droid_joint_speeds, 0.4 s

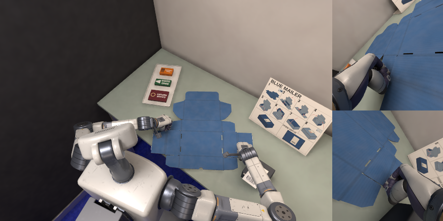R joints 39 69 -65 105 54 -40 22, 506 -327 12, -4 -3 -100, 93 36 -5, 0, tips 21 44 80, 18 42 122, 6 44 74, -10 40 66, -22 39 60. L joints 37 44 -66 110 23 -51 42, 518 108 12, 12 -6 -99, -88 46 -14, 0, tips 21 -44 80, 19 -41 121, 6 -43 75, -10 -40 66, -22 -39 60. Torso joints 737. Base. Camera -153 -382 1352, 48 34 -81, 43 -89 -12

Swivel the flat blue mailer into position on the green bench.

[-0.18, -0.08, 0.04, 0.42, -0.55, -0.25, 0.57, 1.00, 0.000, 0.000, 0.000, 0.003, -0.005, -0.003, 0.000, 0.000, 0.000, 0.000, 0.000, 0.000, 0.000, 0.000, 0.000, 0.18, 0.10, -0.01, -0.34, 0.43, 0.30, -0.35, 1.00, 0.000, 0.000, 0.000, 0.002, 0.005, -0.001, 0.000, 0.000, 0.000, 0.000, 0.000, 0.000, 0.000, 0.000, 0.000, 0.000, 0.000, 0.000, 0.000]
